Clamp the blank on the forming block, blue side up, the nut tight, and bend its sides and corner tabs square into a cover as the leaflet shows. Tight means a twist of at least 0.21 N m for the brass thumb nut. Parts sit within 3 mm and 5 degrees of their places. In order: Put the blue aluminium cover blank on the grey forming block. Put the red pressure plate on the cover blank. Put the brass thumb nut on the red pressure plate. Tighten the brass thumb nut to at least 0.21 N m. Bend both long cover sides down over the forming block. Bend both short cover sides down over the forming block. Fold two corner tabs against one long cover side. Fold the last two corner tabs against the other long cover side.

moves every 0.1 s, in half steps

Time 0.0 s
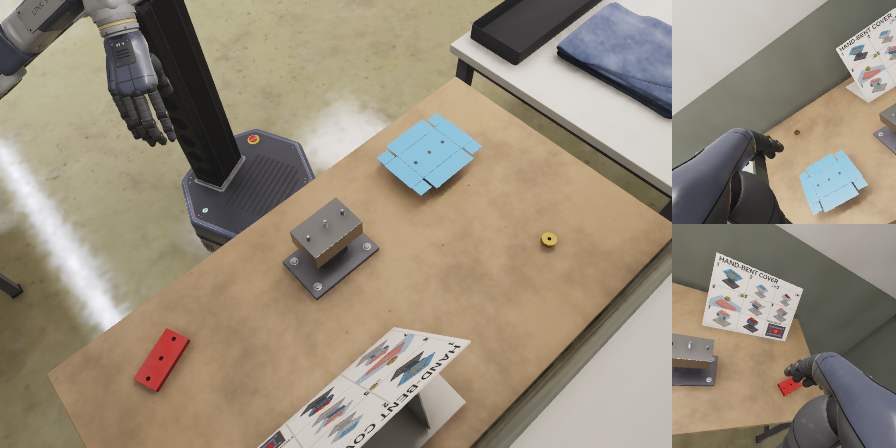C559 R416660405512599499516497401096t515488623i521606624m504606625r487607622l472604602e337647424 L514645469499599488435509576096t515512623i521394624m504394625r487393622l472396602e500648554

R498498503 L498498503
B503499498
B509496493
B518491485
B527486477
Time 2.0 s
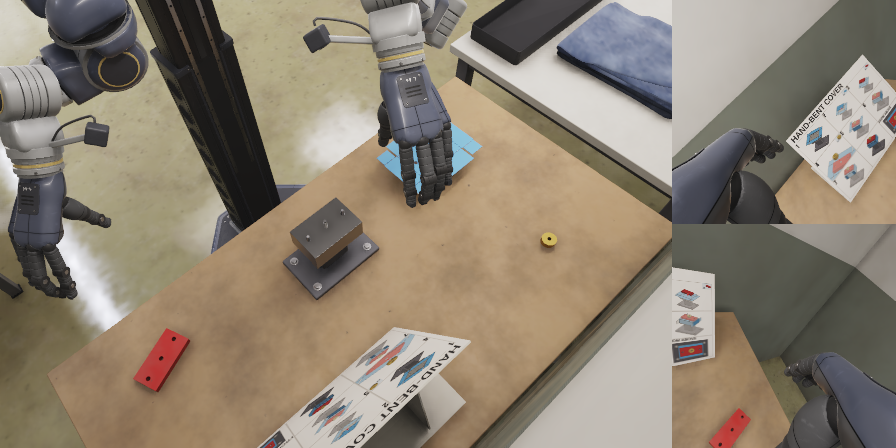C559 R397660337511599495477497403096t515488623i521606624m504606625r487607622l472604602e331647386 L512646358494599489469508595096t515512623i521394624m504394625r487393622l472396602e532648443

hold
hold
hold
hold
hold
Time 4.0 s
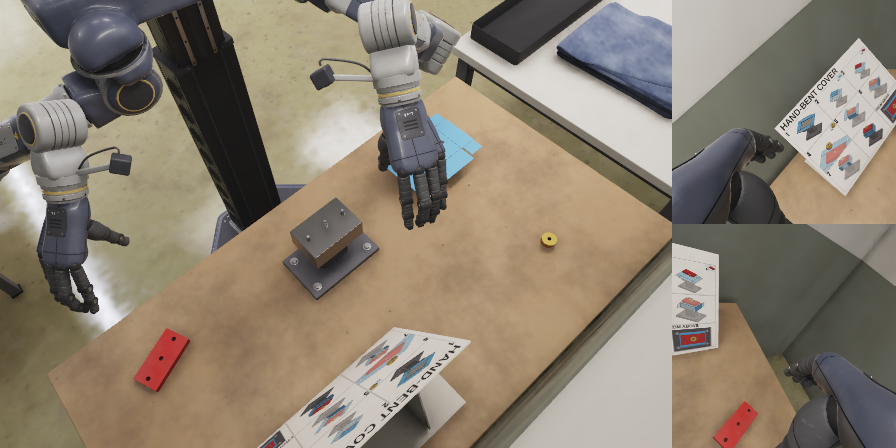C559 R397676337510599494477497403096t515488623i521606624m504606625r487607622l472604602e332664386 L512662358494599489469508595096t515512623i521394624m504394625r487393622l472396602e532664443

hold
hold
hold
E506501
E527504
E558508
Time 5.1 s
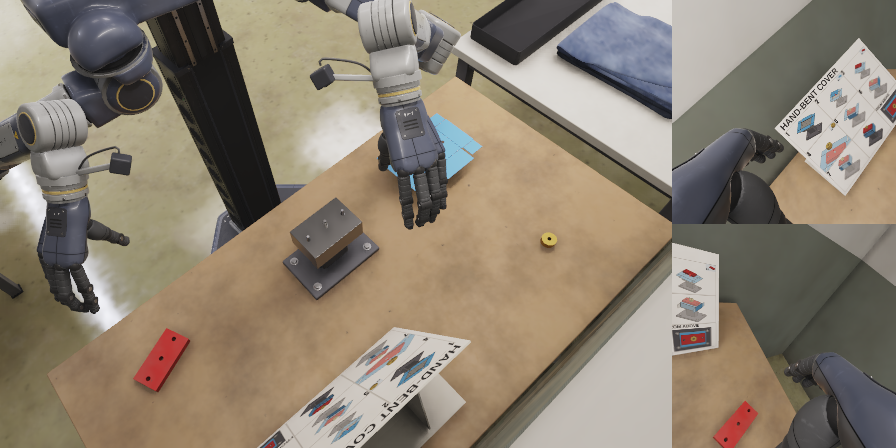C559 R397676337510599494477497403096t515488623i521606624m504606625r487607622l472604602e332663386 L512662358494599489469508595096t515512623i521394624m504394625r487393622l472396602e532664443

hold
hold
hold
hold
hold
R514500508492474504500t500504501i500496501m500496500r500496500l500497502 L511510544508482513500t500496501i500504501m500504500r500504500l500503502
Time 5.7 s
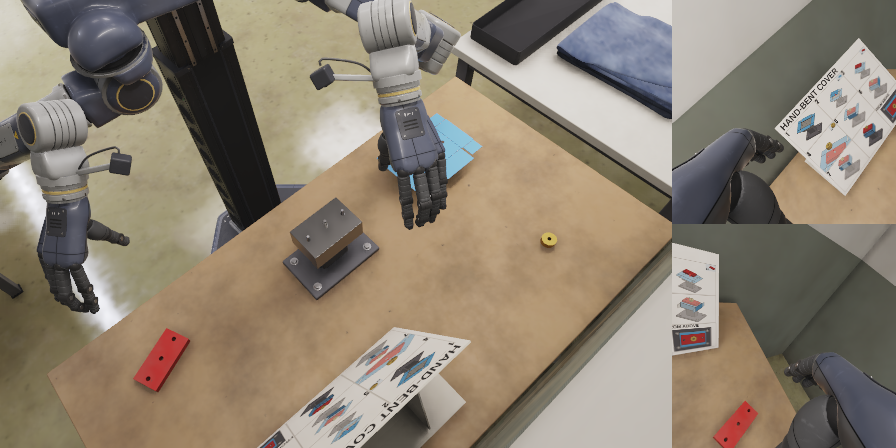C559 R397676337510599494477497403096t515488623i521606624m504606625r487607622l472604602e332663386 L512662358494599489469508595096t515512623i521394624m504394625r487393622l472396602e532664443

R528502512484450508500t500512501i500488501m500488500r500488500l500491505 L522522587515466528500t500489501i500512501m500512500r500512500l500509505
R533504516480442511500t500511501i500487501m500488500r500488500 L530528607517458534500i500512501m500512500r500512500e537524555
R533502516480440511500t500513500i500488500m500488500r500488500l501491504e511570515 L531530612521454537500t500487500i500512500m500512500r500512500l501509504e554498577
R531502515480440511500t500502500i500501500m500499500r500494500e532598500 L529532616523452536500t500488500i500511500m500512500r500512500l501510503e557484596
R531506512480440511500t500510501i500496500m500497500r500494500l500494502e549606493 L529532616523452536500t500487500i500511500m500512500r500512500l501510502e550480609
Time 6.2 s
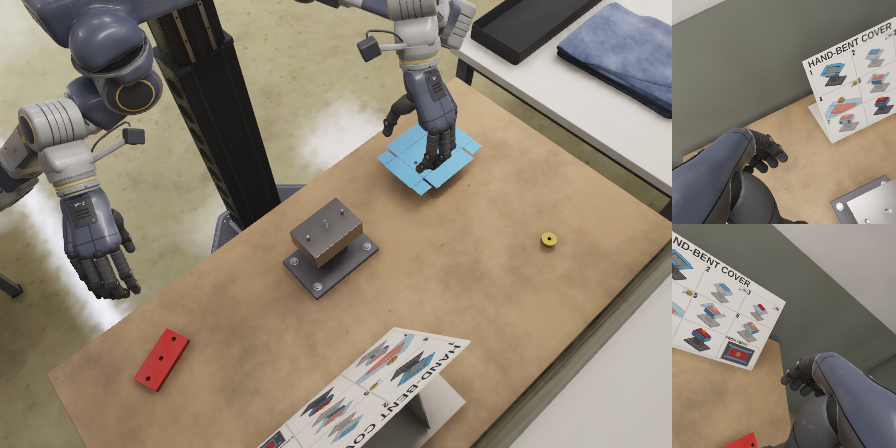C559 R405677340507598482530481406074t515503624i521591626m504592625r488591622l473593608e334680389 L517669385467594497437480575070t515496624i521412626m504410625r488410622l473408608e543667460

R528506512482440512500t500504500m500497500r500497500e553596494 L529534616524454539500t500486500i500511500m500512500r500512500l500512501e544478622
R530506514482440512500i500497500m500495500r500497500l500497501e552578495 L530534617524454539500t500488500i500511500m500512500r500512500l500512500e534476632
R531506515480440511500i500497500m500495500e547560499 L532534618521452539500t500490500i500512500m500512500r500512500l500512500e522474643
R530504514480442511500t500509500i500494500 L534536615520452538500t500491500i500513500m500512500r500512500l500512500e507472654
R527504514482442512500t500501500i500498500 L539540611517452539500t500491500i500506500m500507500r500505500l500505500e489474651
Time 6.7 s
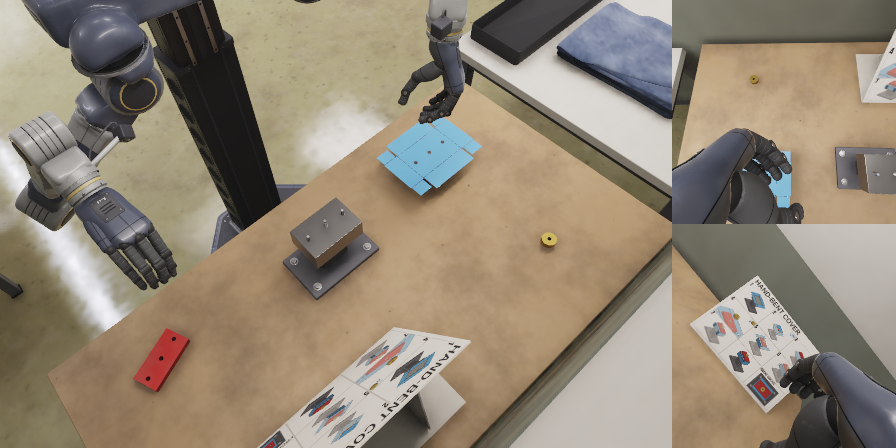C559 R414679342511595470576473441063t515508625i521586626m504587625r488587622l472589609e346699389 L525679416437578493426443536034t515479624i521430626m504429625r488429622l473427609e550661497

R528506512482440512500t500507500i500498500m500497500 L544546607513452541500t500492500i500506500m500505500r500505500l500505500e471484649
R526506511480440511500t500496500i500502500m500499500 L551550602508452540500t500497500m500504500r500504500l500503500e457510634
R527506510480440511500t500496500 L557552596505452538500t500499499i500503499m500501499e450542606
R529506511482440512500m500501500 L563558588501450537500t501492498i500506498m500504499e443560587
R527506510482440512500 L564562582498450538500t500497500i500502500m500501500e441560573
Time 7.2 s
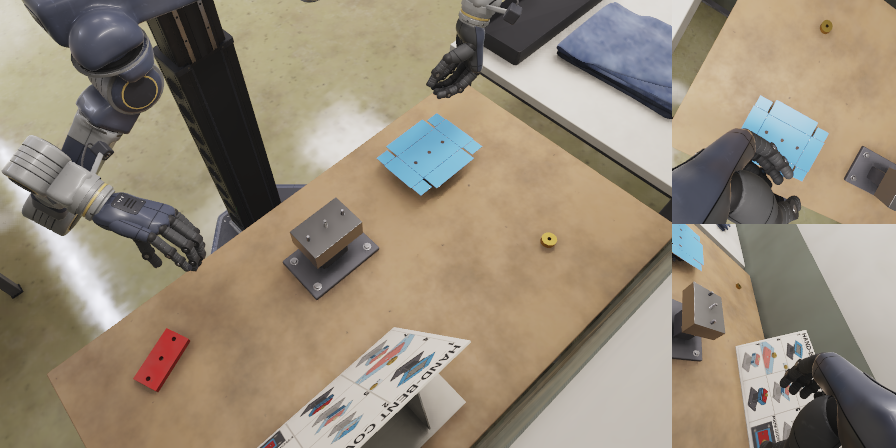C559 R423680345521590462598478503063t515508625i521586626m504586625r488587622l472589609e349701387 L541693443423548459448415498017t516469623i521438624m504436625r488435622l473433609e538668531

R526506511480440511500 L569564576495450535500t500493499i500503500m500502500
R527506510481442509500e507482469 L573566571493450534500t501490497i500505499m500503499
R526506508483442510500e507474466 L573568566491450533500t500503500i500497500m500499500
R526506508482440512500e513474460 L569570561490450532500t499506502
R527504510480440511500e521474456 L558578550490456527500
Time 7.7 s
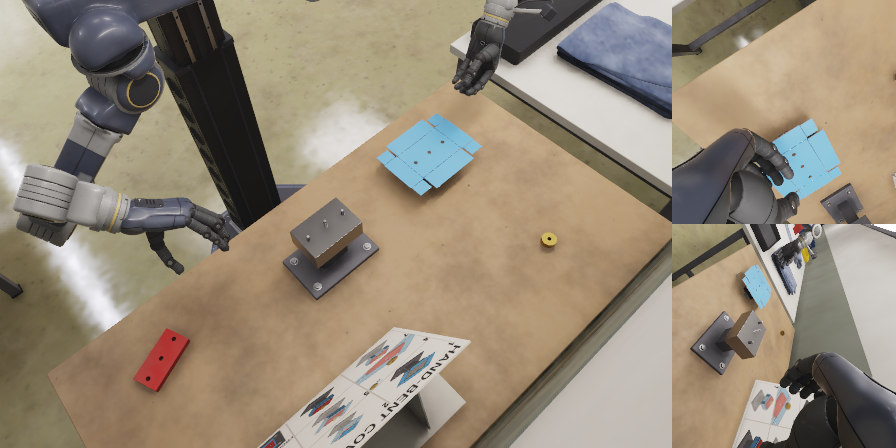C559 R432682347535586462581493558064t515507625i521586626m504586625r488587622l472589609e352695378 L561711460440519422482402490017t515469624i521436625m504436625r488435622l473433609e523683542

R526504508481446509500e523476457 L545584534494464523500
R514502505489466505500e514484473 L526584516496476517500t500501500
L510578500499486509500e485546480
L497566490499492504500e488538479
L494552488
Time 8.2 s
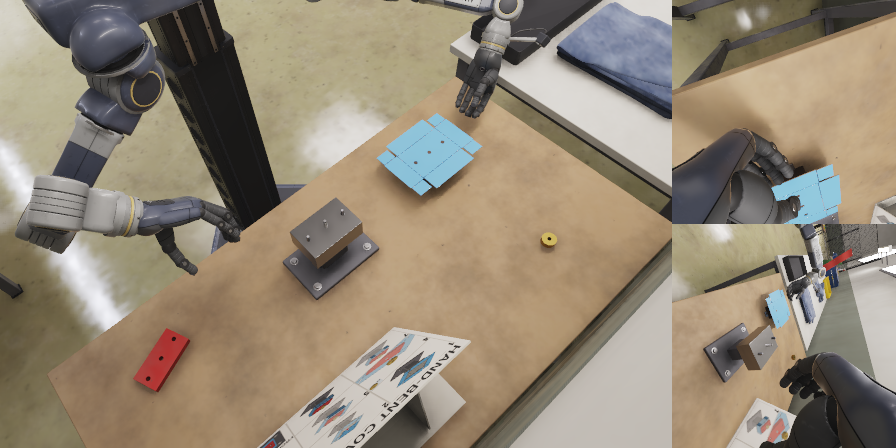C559 R435682348540585464567500574064t515507625i521586626m504586625r488587622l472589609e355692372 L566730462452510413495400491020t515470624i521435625m504436625r488435622l473433609e518695538

L495530494
L497510498
hold
R499500502
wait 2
R496498502499500502500
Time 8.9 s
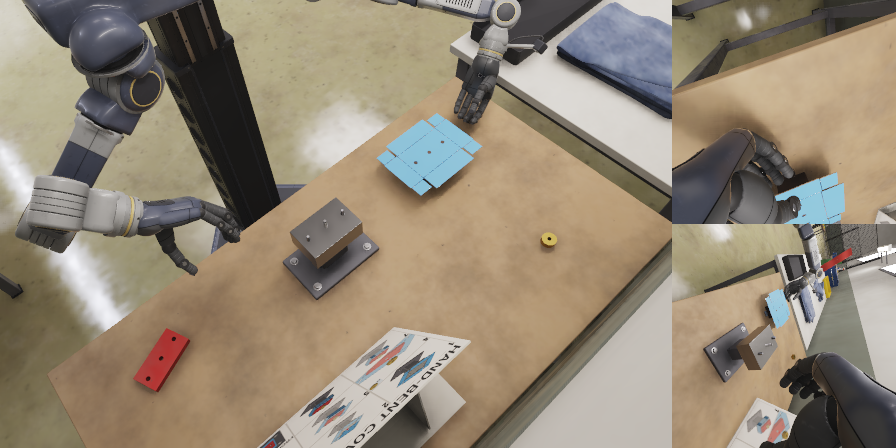C559 R435682348540585464568500574064t515507625i521586626m504586625r488587622l472589609e355692372 L566735461452510413495401491020t515471624i521435625m504436625r488435622l473433609e517697537

L498496503
R496500502500500500500
R499500502
hold
hold
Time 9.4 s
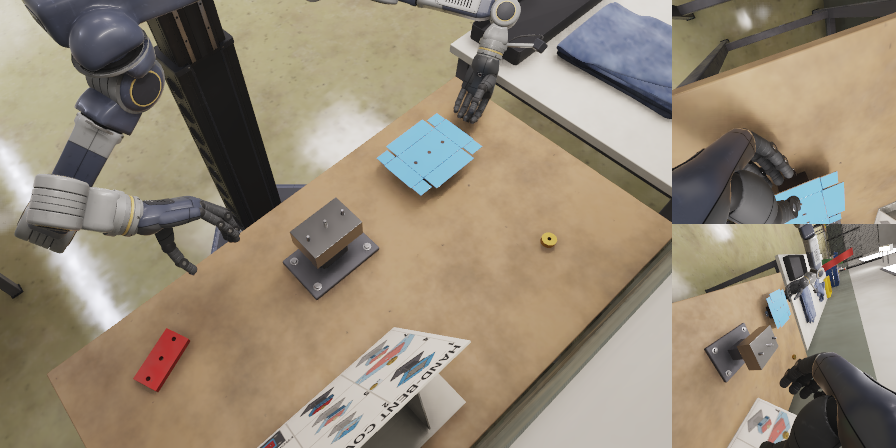C559 R434682348539585464568500574064t515507625i521586626m504586625r488587622l472589609e355692372 L566734461452510413495401491020t515471624i521435625m504436625r488435622l473433609e517697537

L490506486
L482514473
L479514468
L480510469
L479506471501500498500
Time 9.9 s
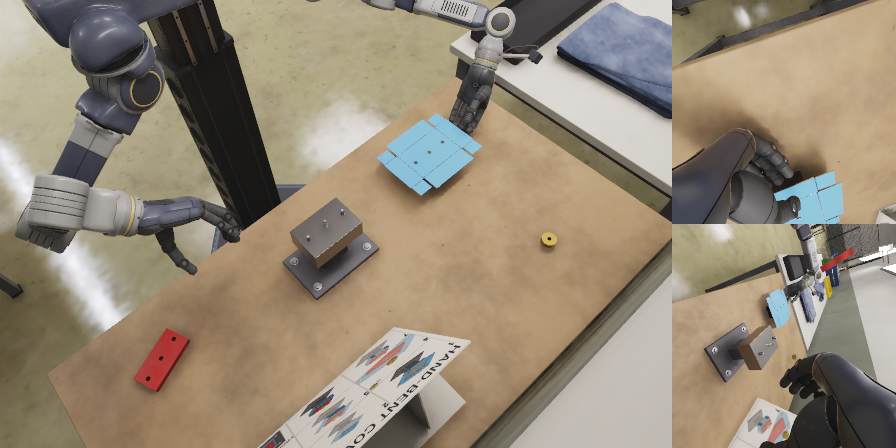C559 R434682348539585464568500574064t515507625i521586626m504586625r488587622l472589609e355692372 L562737454452510413495401491020t515471624i521435625m504436625r488435622l473433609e516700535

L481504472
L482502470
L482502473e501502496
L489500485
hold
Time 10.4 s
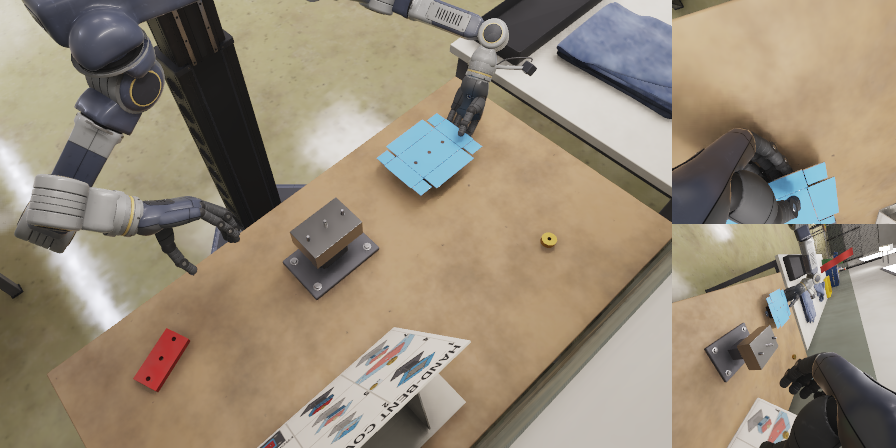C559 R434682348539585464568500574064t515507625i521586626m504586625r488587622l472589609e355692372 L558738447452511413494401491020t515471624i521435625m504436625r488435622l473433609e515701534

hold
hold
Lt500495500i500504500m500504500r500505500l500505500
L500500500
Lt500495500i500504500m500504500r500505500l500505500
Lt500495500i500504500m500504500r500505500l500505500
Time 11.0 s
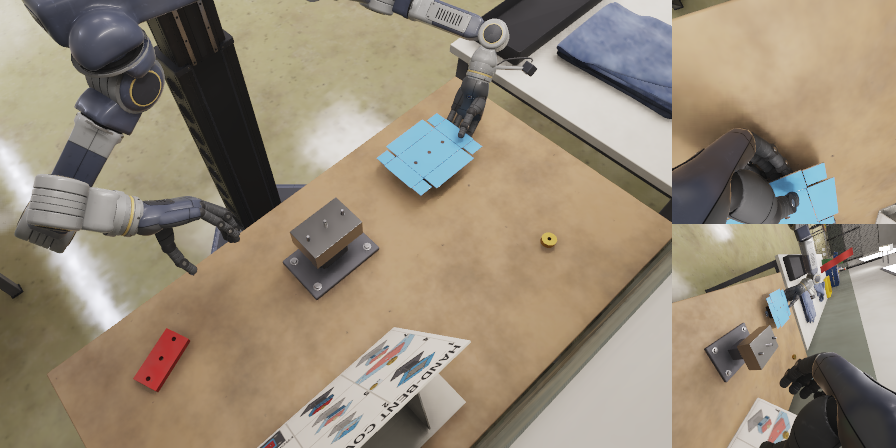C559 R434682348539585464568500574064t515507625i521586626m504586625r488587622l472589609e355692372 L558738447452511413494401491011t515466624i521440625m504440625r488441622l472438609e515701534

Lt500496500i500504500m500504500r500505500l500505500
Lt500496500i500504500m500504500r500505500l500505500
Lt500495500i500505500m500505500l500505500
Li500505500m500504500r500500499l500505500
Lt500496500i500505500m500505500
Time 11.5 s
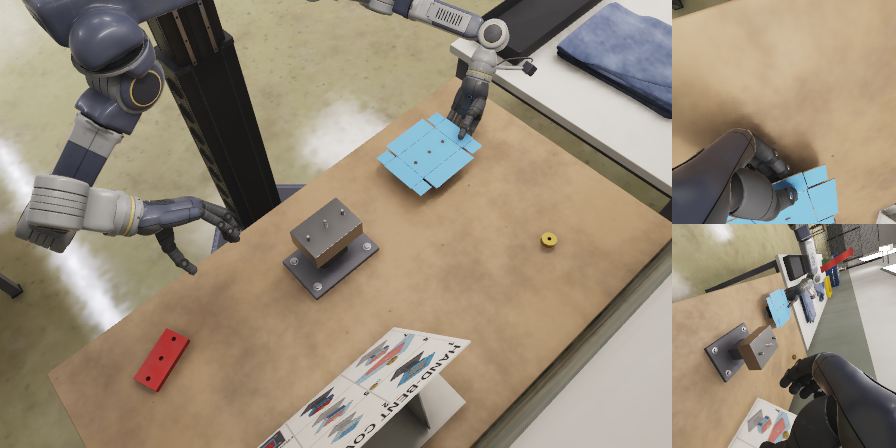C559 R434682348539585464568500574064t515507625i521586626m504586625r488587622l472589609e355692372 L558738447452511413494401491000t515460625i521445625m504446625r487445622l472445609e515701534

Lt500494498i500502499m500501499r500501500l500501500
Lt502481492i499508496m500503497r500501500l501502499
Lt504470485i499513493m500506496r500503499
Lt504470484i499516492m501508496r501504498
Li499518492m501509496
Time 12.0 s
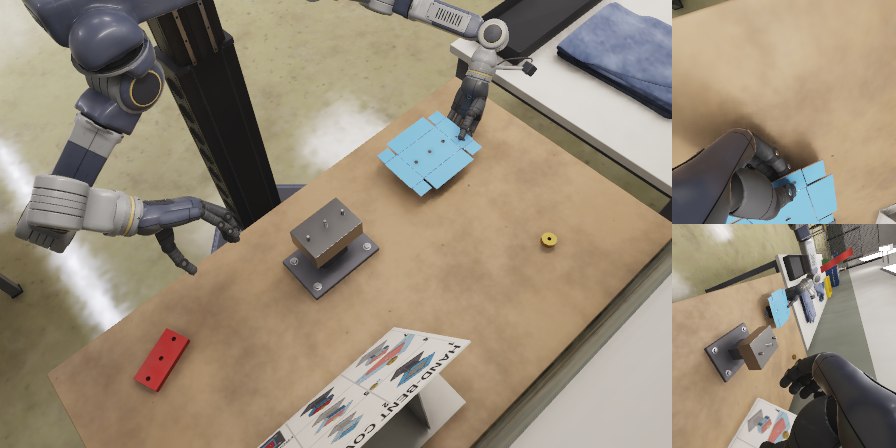C559 R434682348539585464568500574064t515507625i521586626m504586625r488587622l472589609e355692372 L558738447452511413494401491000t516456623i523446625m504446625r488447621l473447609e515701534

Lt503472486
Lt502472485m500508496r500502499
hold
L499494502493500503500
L497486500479500505500
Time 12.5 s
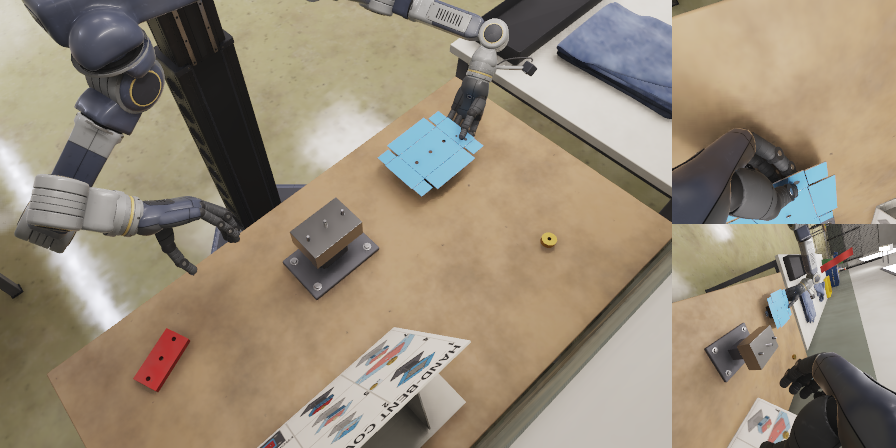C559 R434682348539585464568500574064t515507625i521586626m504586625r488587622l472589609e355692372 L558737447452507413496400495000t517458624i527447625m504447624r488447621l473447609e515702534

L493474495470500508500
L486462488467500509500
L474452474477498505500
L457438460488500504500e482510505
L445430449e491502506
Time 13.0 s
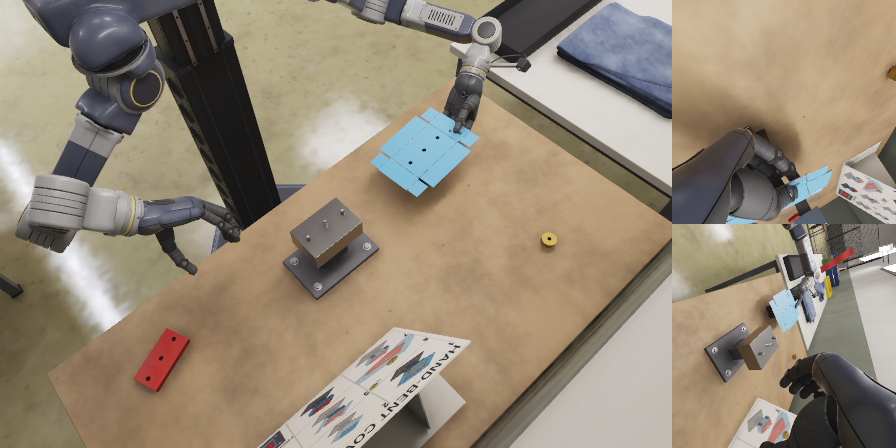C559 R435682348539585464568500574064t515507625i521586626m504586625r488587622l472589609e355692372 L552726441452487413500401515000t517459624i527448625m504447624r488446621l473448609e510707533

L444430448500500500500t501469484i493516491l501501500e497500505
L444432448e502500501
L440438446e506500495
L437450441i497516492l499500500e508502489
L433466436e510506482
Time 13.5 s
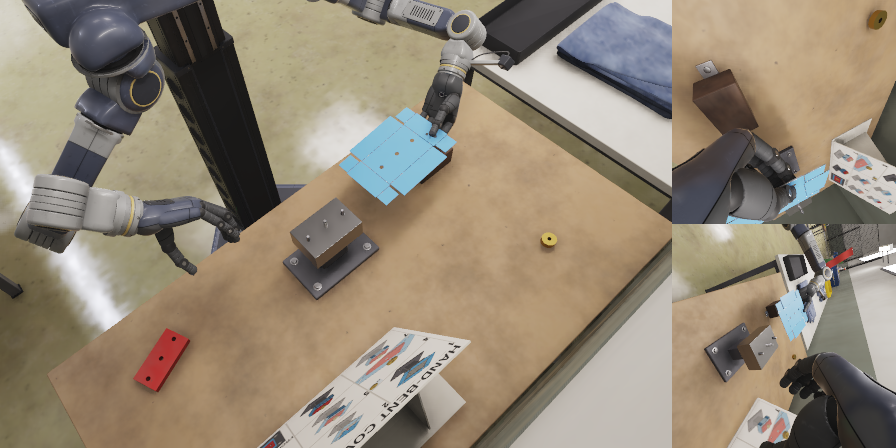C559 R434682348539585464568500574064t515507625i521586626m504586625r488587622l472589609e355692372 L536709426452488413500401514000t515458624i521447624m504446624r488446621l474448609e511707532

L428480432e509512477
L426494431t504470485i499515493l500501500e508516471
L426502431e509516467
L428506432e511516464
L428508432e513516458
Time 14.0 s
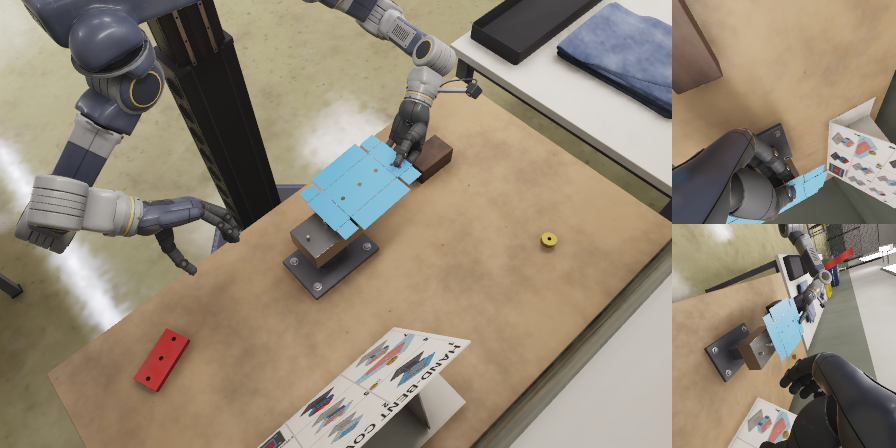C559 R434682348539585464568500574064t515507625i521586626m504586625r488587622l472589609e355692372 L515708404452487413500401515000t515458624i520447625m504446624r488446621l473449609e513710524

L428508432e516514453
L430506433e517512448
L435506440e515512447
L452506457e510510458
L478502482e504504481
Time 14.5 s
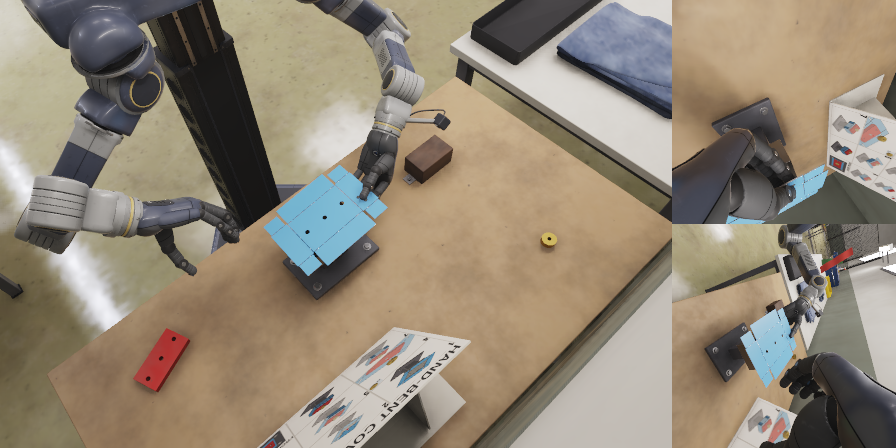C559 R434683348539585464568500574064t515507625i521586626m504586625r488587622l472589609e355692372 L499709388452487413500401515000t515458624i520447625m504446624r488446621l473449609e518714511

L497500498e501500496
R499498504
hold
hold
hold
L502500504
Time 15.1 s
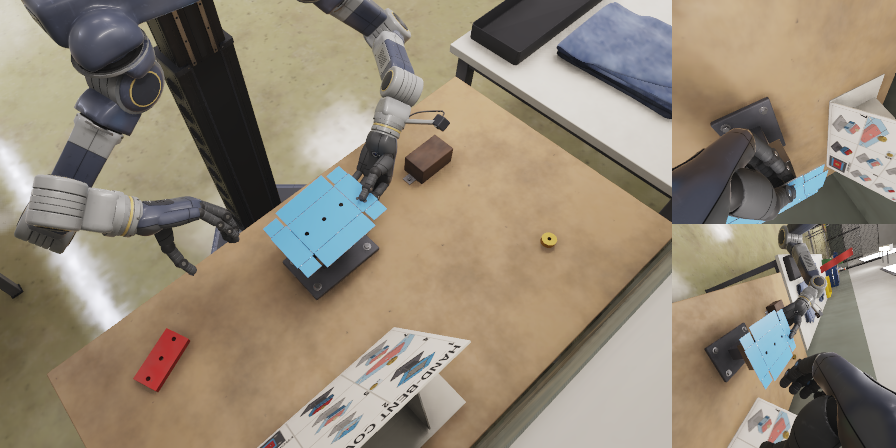C559 R434682348539585464568500574064t515507625i521586626m504586625r488587622l472589609e355692372 L499710388452487413500401514000t515458624i520447625m504446624r488446621l473449609e518713510

hold
L500500503499500502500
hold
hold
L499506502497500508500
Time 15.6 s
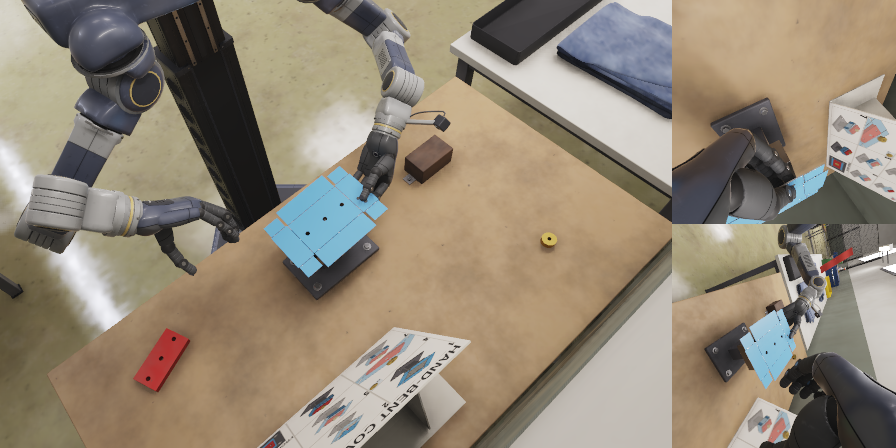C559 R434682348539585464568500574064t515507625i521586626m504586625r488587622l472589609e355692372 L499710389452487413501401515000t515458624i520447625m504446624r488446621l473449609e517714511

L499512502494500515500l499501500
L499514502492498514500
L499514502494498513500
L499514502
L499516502
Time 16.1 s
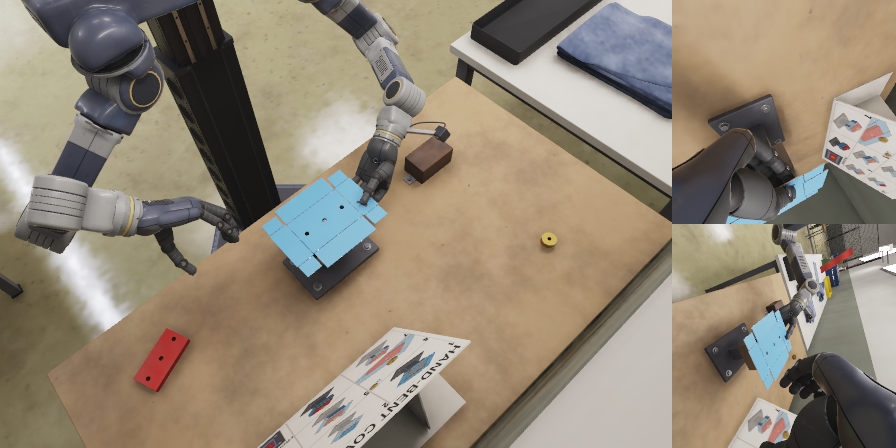C559 R434682348539585464568500574064t515507625i521586626m504586625r488587622l472589609e355692372 L499713388455478413511402519000t515458624i520447625m504446624r488447621l472449609e510717512

L499516502
L499516502
L500516503
L500516503
L499510502e500500503
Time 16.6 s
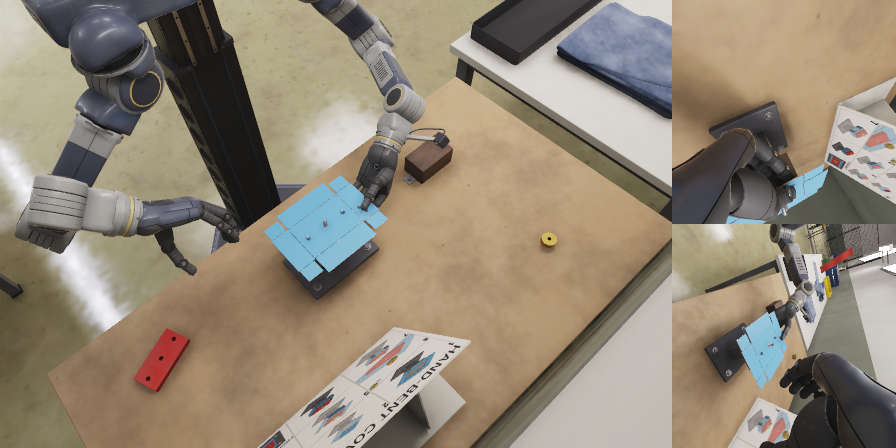C559 R434682348539585464568500574064t515507625i521586626m504586625r488587622l472589609e355692372 L499718388455478413511402519000t515458624i520447625m504446624r488447621l472449609e508719513

L496506502
hold
hold
hold
Ri500501500 Lt505471485r500501500l501501499
Rt500495500i499506500m500488496r500493499l500499500
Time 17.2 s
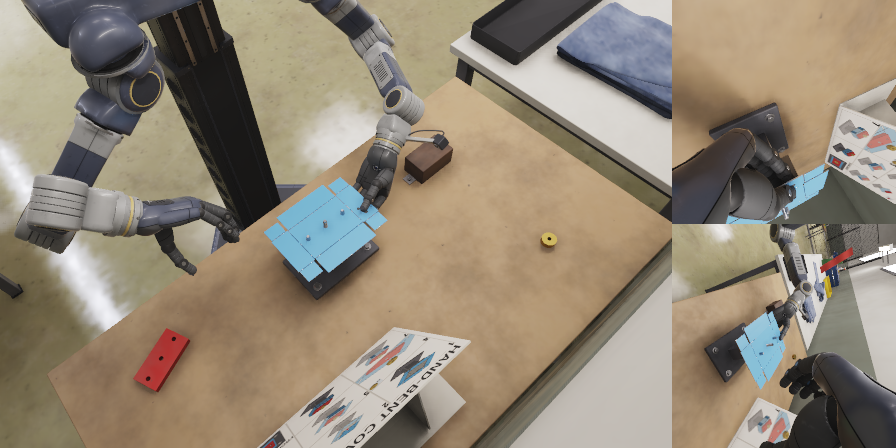C559 R434682348539585464568500574064t515507625i521586626m504586625r488587622l472589609e355692372 L499719388455478413511403519000t515458624i520447625m504447624r488447621l472449609e508718513

Rt500488500i497513500m501470482r500472490l502481501
Rt500483499i495516499m501463463r502455466l505460489
Rt500485498i495513498m502472460r503462450l506453465
Rm501487471r502482457l504471454
Rm501496488l501491464
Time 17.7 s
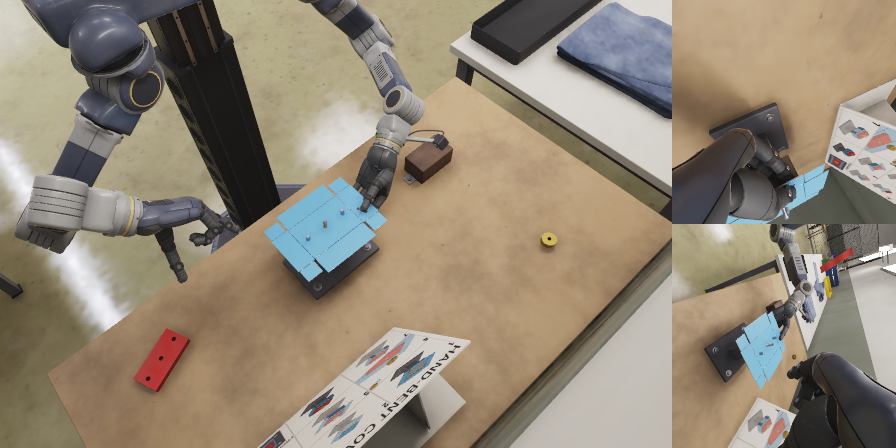C559 R434682348539585464568500574071t515489623i515605624m506545582r490540574l479538578e355692372 L499719388455478413511403519000t515458624i520447625m504447624r488446621l473450608e508718513

Rm500498493l500500485
Rm500500495r500500498l501500497
Rm500500496l501500498
hold
hold
Rl500500498
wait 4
Li499514494m501507497r500502499
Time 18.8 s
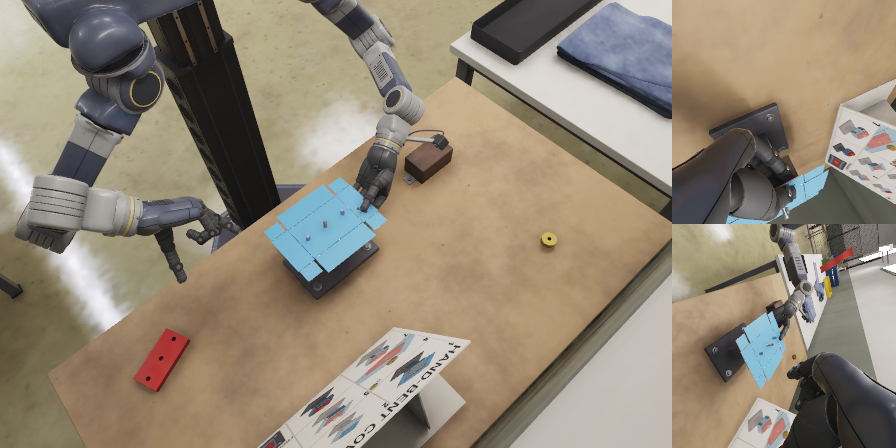C559 R434682348539585464568500574072t515488623i515604624m506544574r490540566l479539560e355692372 L499719388455478413511402519000t515458624i520447625m504447624r488447621l473450608e508718513

hold
hold
hold
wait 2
R475522483519518504500t500509501i500496501 L497500500t503477490i501511496m500505498r500501500
R452544464537536507500i500495501 Lt501492497i501504499m500502499
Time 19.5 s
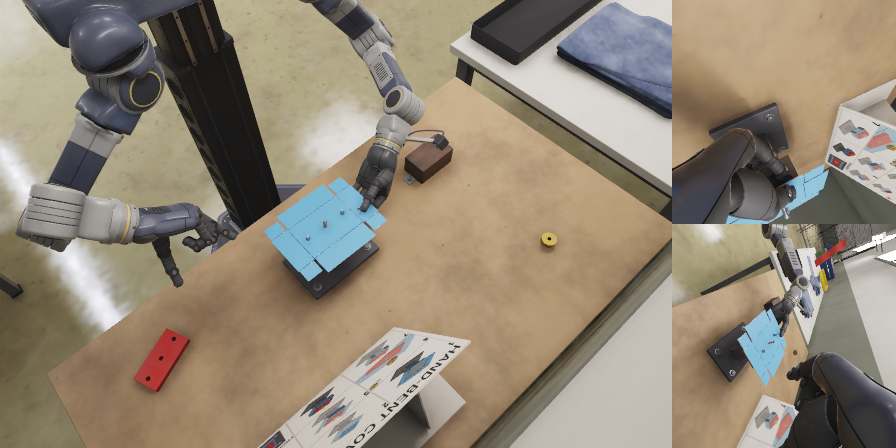C559 R431686346534589469574495567065t515492624i515601625m506544574r490540566l479539560e354693373 L499719388455478413511403519000t515458624i519447625m504446625r487447621l473450608e508719513

R443554455544542507500t500507501i500495501 L496498499t500501500i500499500m500499500r500499500l500499500
R443554452545544509500t500505501i500499500 L494498498t500502500i499498500m500498500r500498500l500498500
R442554454545544509500t500510502i500494501m500500498r500501498l500501498e485506521 Lt500502500i499496500m500496500r500496500l500496500
R443554455543544508500t500501501i500504499m500500501r500501500l500501500e486502517 L498500503t500503500i499496500m500495500r500495500l499495500
R443554455543542508500t500505501i500502500m500500499r500500499l500500499e490502510 L511504522t500514499i501487500m500488500r499485501l499485501
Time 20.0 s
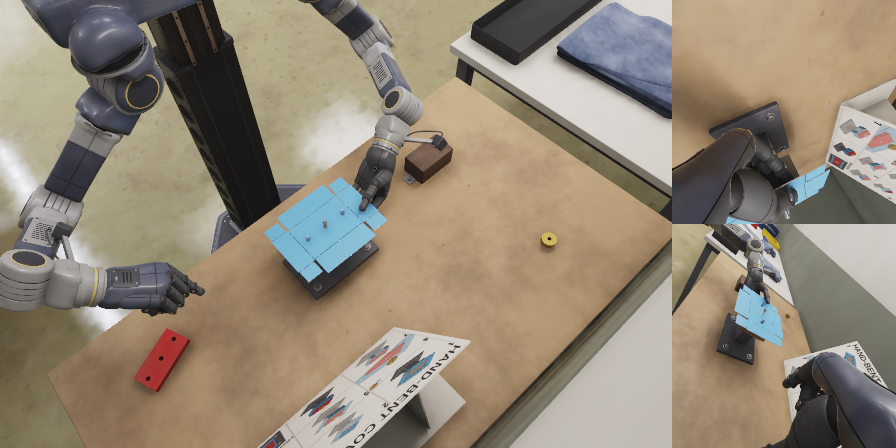C559 R415702334520598499595480526052t515501626i515591628m506544574r490541565l478539559e351697380 L498720389455478414511403519006t515463624i518442625m504442624r487443621l472445608e508719513

R443554455543542508500t500510500i500497500m500500497r500500497l501500498e494498505 L525510544t500521500i501480501m500485501r499480501l499479501
R442554457543544508500t501520500i501485501m500500497r500500497 L533512557498502499500t500526500i502474501m500476501r501480501l499477502
R442554457543544508500t501520499i501482501m500500497r500500497l501501497 L532508559497504493500t500521500i502481500r501481500l500478500
R442556454544542511500t500485498i500511497m500500503r500500502l500500502 L529494545489514478500m500486500l501486499
R442558454542542510500r500500502l500500502 L524478529480526462500
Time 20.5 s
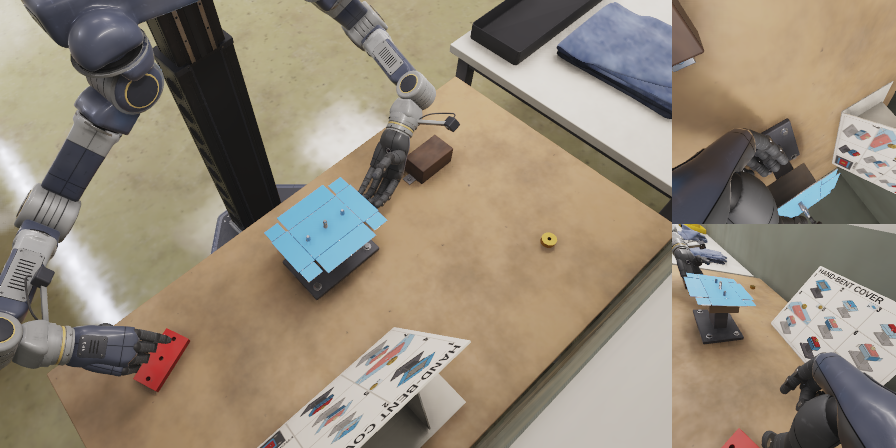C559 R399717322519592533597488478040t515510626i516586627m506544572r490540564l479539557e350696380 L506720402446479418501403524062t515492624i520415625m504415625r487415621l472413609e504716522

R446566459540540509500t499479499i499517497 L518470515479532453500l501497499
R453574467536536508500r500500502l500500502e505488482 L516466512477532452500
R471572482523524506500t500498500 L514464512476532454500l500499500
R486560495509512504500 L514464512477532452500
R498536503 L514464512477532452500e546472491
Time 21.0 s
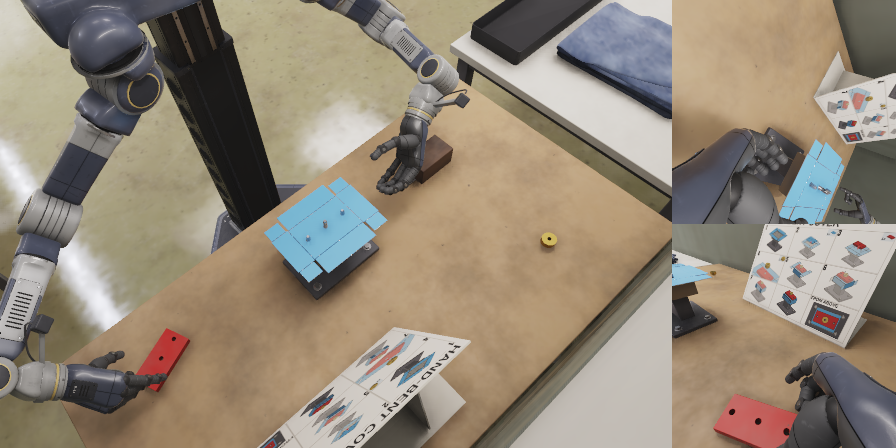C559 R390735316524583549589501455059t515496624i515597625m506544574r490540566l478539560e352695377 L509712405418496443471417548064t515493624i520414625m504413625r487414621l473411609e515711520

L514464512476532454500e545470492
L514464512476532454500
L511464512476530454500
L509464511477530452500
L509462511477532452500
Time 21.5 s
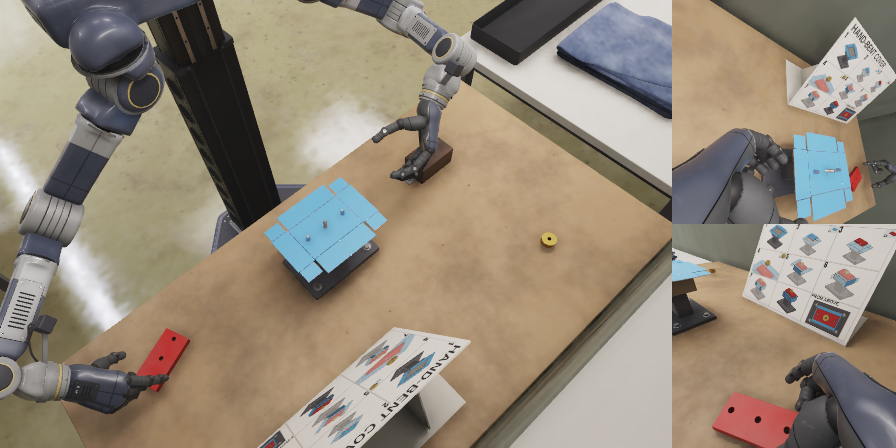C559 R390736316524584549589501455059t515496624i515597625m506544574r490540566l478539560e353695377 L512703409409526467458447574064t515493624i520414625m504413625r487414621l473411609e526704518

L509462511478532455500
L506464512478532455500e531466490
L506466512476532454500e530466492
L505466513476532454500
L504468512478532455500
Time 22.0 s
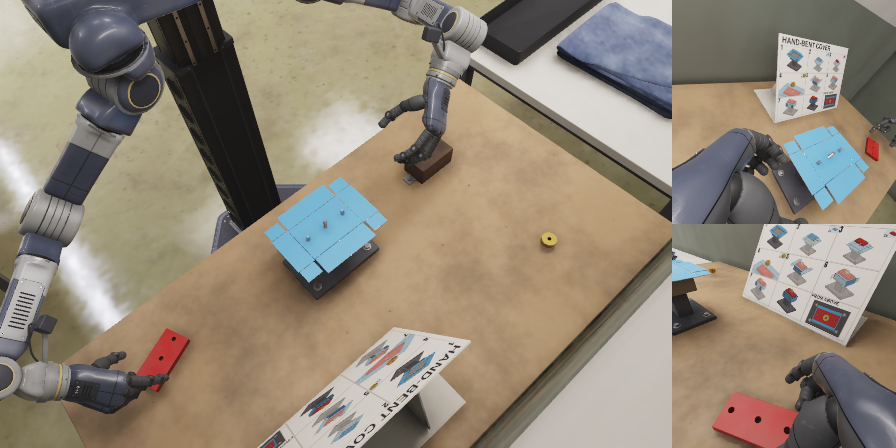C559 R390736316524584549589501455059t515496624i515597625m506544574r490540566l478539560e353696377 L515695412421559484468482593064t515493624i520414625m504413625r487414621l473411609e534695515

L503470510478532455500
L503472510478534455500
L502472511479534453500
L501474513478534455500e516472494
L499478512478534455500
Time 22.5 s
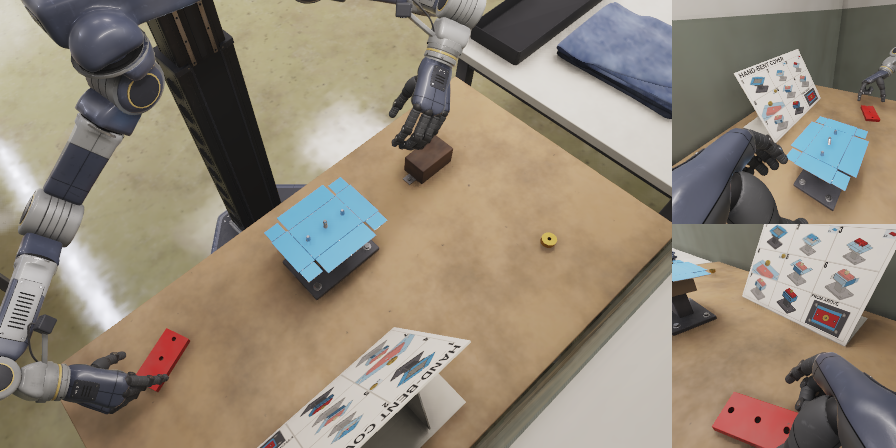C559 R390735316524584549589500455059t515496624i515597625m506544574r490540566l478539560e352695377 L516689415450586491498510599064t515493624i520414625m504413625r487414621l473411609e539688512

L500480510478536455500
L500480510479536456500
L498482510479536456500
L498486510479536456500
L498488510481536455500e507486497
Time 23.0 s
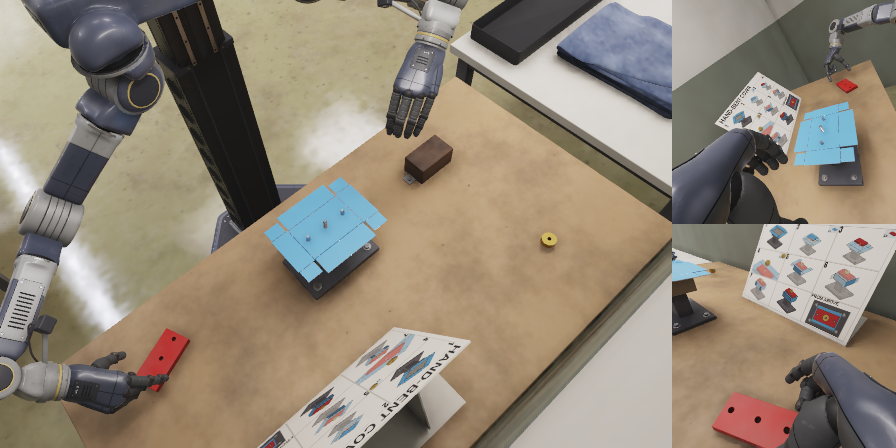C559 R390736316524584549589501455059t515496624i515597625m506544574r490540566l478539560e353695377 L517685416482597485535521591064t515493624i520414625m504413625r487414621l473411609e541685511

L498490510481536455500e506488502
L496492509481538457500e504492501
L496492509481538457500
L497494508482538456500
L497498508482536456500
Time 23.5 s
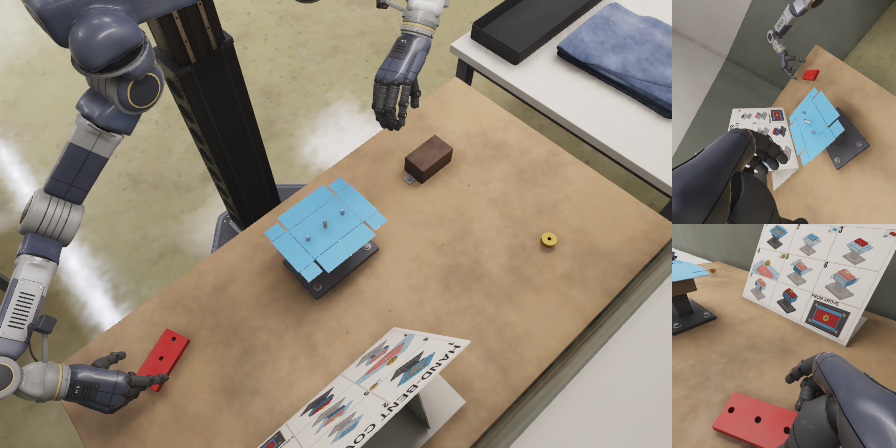C559 R390736316524584549589500455059t515496624i515597625m506544574r490540566l478539560e353695377 L518683418518592466574510566064t515493624i520414625m504413625r487414621l473411609e542683510

L497498508485532462500
L499500509487528469500
L499500504493516483500
hold
L500500503500500500500
L500500503
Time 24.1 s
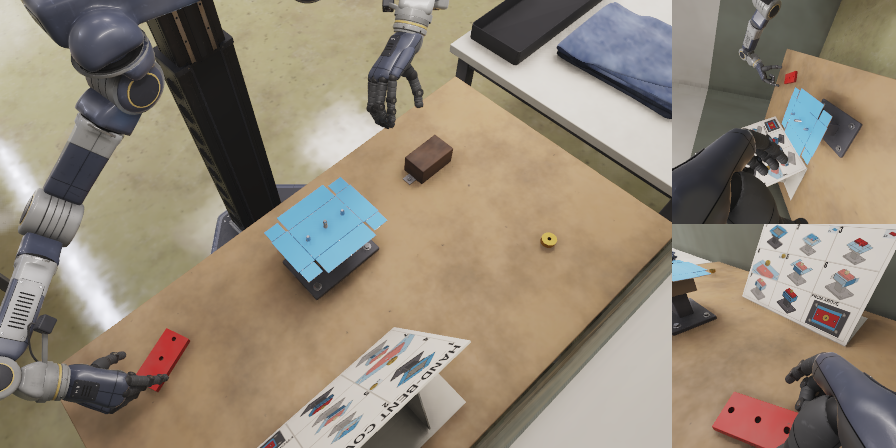C559 R390736316524584549589500455059t515496624i515597625m506544574r490540566l478539560e353695377 L518682418528585455585500553064t515493624i520414625m504413625r487414621l473411609e542684511

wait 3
R500498503 L499498504
hold
hold
R500498503
hold
R504508508t500505500i500494500
R507526517501500498500
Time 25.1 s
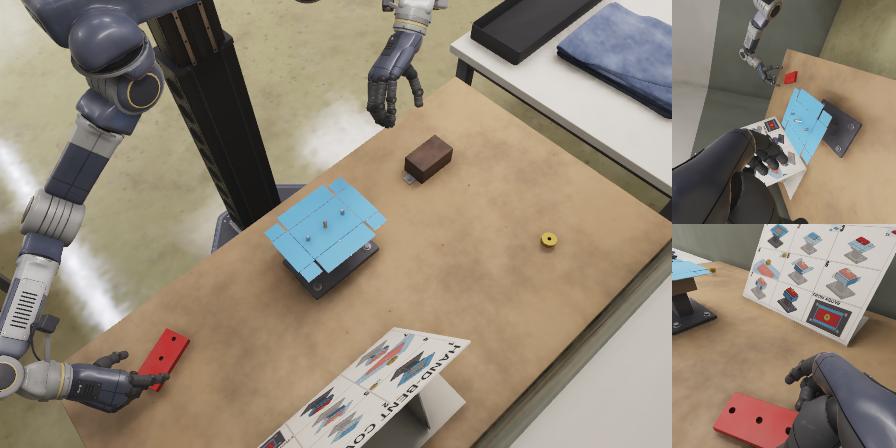C559 R391736317524584549589500455058t515497624i515596625m506544574r490540566l478539560e353696377 L518682418528585455585500553064t515493624i520414625m504413625r487414621l473411609e542684511

R510538524t500505500i500494500
R512540525t500505500i500497500
R511536522498500499500t500507501i500492501r500500499l500500499
R509532521t500502500i500499500r500499500
R507524517t500505500i500494500r500500499
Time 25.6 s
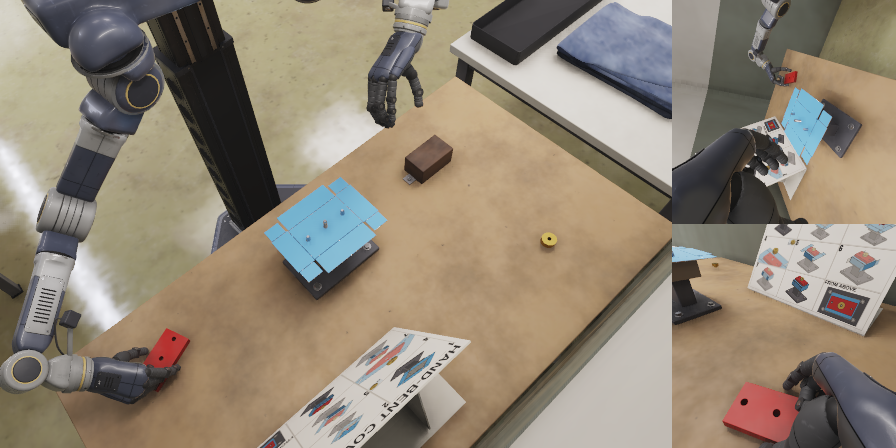C559 R394747323525584549589499455044t515506625i515587626m506544574r490540566l478539559e354703383 L518682418528585455585500553064t515493624i520414625m504413625r487414621l473411609e542684511

Rt500499499i500503499r500500501l501500500
R500500503i500502500
Rt499497500 L499500502
Rt500499500
Rt500505500i500495500
Rt500505500i500496500
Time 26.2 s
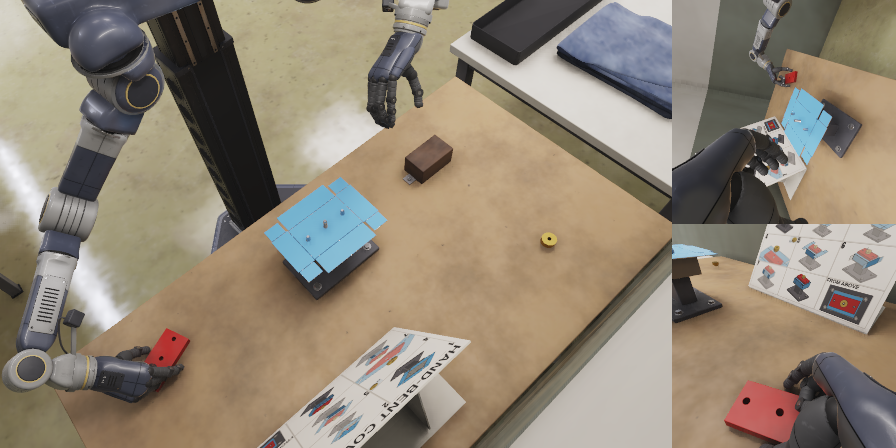C559 R394748324525584549589500455045t515506624i515588626m506544574r490540566l479539559e355704384 L518682418528585455585500553064t515493624i520414625m504413625r487414621l473411609e542684511

Rt500505500i500496500
Rt500504500i500495500
Rt500504500
Rt500504500i500495500
Rt500499500i500495500
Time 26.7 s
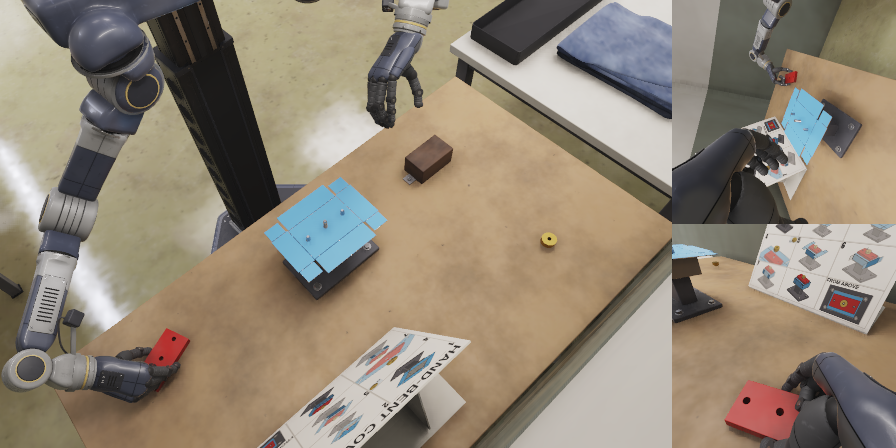C559 R394748324525584549589500455036t516511624i515580626m506544574r490540566l479539559e354704384 L518682418528585455585500553064t515493624i520414625m504413625r487414621l473411609e542684511

Ri500495500
Rt500511499i501489499m500500499r500500498l500500499
Rt501525496i502478495m500500497r500500497l500500497
Rt502535493i504468491
Rm500500497r500500497
Rt502535492i504467490m500500497r500500497l501501498
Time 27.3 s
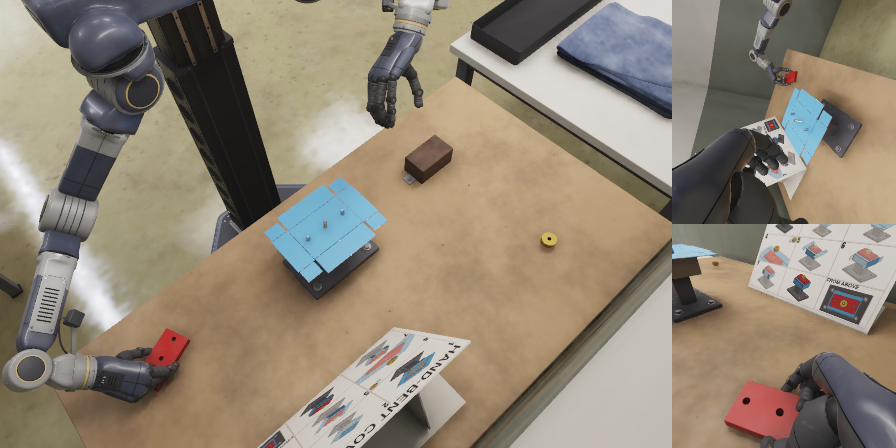C559 R394748324525584549589500455033t516513624i516577625m506544571r490540563l479539556e355704384 L518682418528585455585500553064t515493624i520414625m504413625r487414621l473411609e542684511

Rm500500497l501501498
Rm500500497r500500497l500501498
hold
Rm500500497r500500497l500500498
R502482504
R505452506m500500497r500501498l500501498e485490504
R523426516498504499500
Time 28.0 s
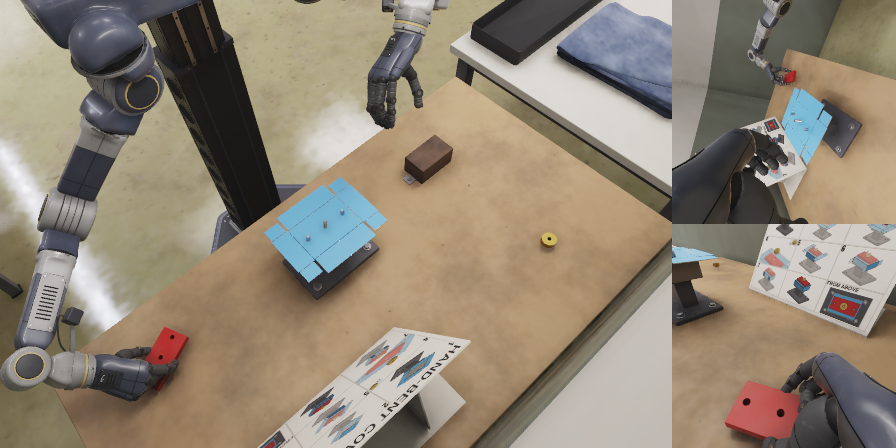C559 R395746324525584549589500455033t513513624i515577625m506544565r490540558l479540553e353703385 L518682418528585455585500553064t515493624i520414625m504413625r487414621l473411609e542684511

R547416533500508500500t506535492m500501498r500501499l500501498
R570424550500510500500
R581432555500512500500t507535492r499501499e506528536
R587438557501514498500e510526531
R587438557501514498500e513522524
